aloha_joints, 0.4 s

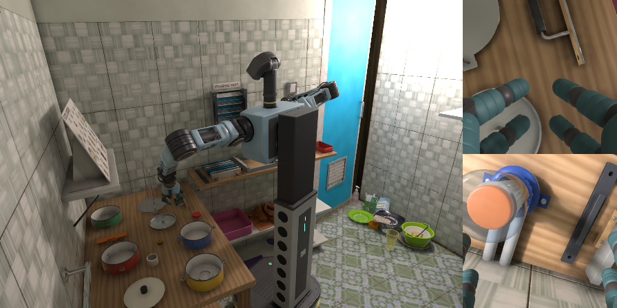R joints 45 116 -60 117 -79 71 94, 302 -499 228, 0 0 -100, 0 100 0, 112, tips 19 -66 131, 19 66 131, -19 66 131, -19 -66 131. L joints 44 104 -84 120 94 -29 62, 349 393 100, 33 -26 -91, -61 -80 1, 18, tips 19 18 130, 19 -17 130, -19 -17 130, -19 17 130. Torso joints 754. Base. Camera -751 1024 817, 67 -64 -37, -70 -71 -5
[0.772, 1.814, -1.460, 2.096, 1.634, -0.501, 1.078, 0.17, 0.019, 0.018, 0.130, 0.019, -0.017, 0.130, -0.019, -0.017, 0.130, -0.019, 0.017, 0.130, 0.781, 2.027, -1.052, 2.046, -1.375, 1.240, 1.646, 1.00, 0.019, -0.066, 0.131, 0.019, 0.066, 0.131, -0.019, 0.066, 0.131, -0.019, -0.066, 0.131, 0.754, 0.000, 0.000, 0.000]

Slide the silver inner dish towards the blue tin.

[0.891, 1.831, -1.710, 1.855, 2.206, -0.371, 0.476, 0.21, 0.019, 0.020, 0.131, 0.019, -0.020, 0.131, -0.019, -0.020, 0.131, -0.019, 0.020, 0.131, 0.780, 2.027, -1.053, 2.047, -1.376, 1.240, 1.647, 1.00, 0.019, -0.066, 0.131, 0.019, 0.066, 0.131, -0.019, 0.066, 0.131, -0.019, -0.066, 0.131, 0.754, 0.000, 0.000, 0.000]
